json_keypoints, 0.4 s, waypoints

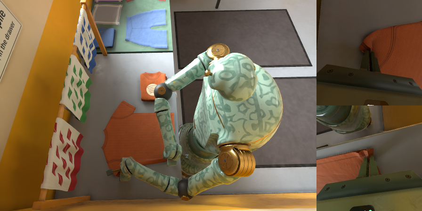R 290 172 814, 0 0 -100, -2 100 0, 5. L 566 244 817, 34 1 -94, 2 -100 0, 4. Base. Camera 353 328 1896, 1 -41 -91, -100 0 -1
{"right": {"points": [291.0, 172.0, 934.3, 290.7, 159.9, 814.3, 290.1, 185.1, 814.4]}, "left": {"points": [524.4, 243.0, 929.7, 565.8, 232.3, 816.9, 565.3, 256.6, 817.0]}, "base": [0.0, 0.0, 0.000]}

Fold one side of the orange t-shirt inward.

{"right": {"points": [291.6, 172.6, 934.2, 291.1, 159.4, 814.1, 290.6, 186.2, 814.2]}, "left": {"points": [526.1, 244.0, 928.5, 567.2, 232.1, 815.7, 566.6, 258.4, 815.7]}, "base": [0.1, 0.2, 0.000]}
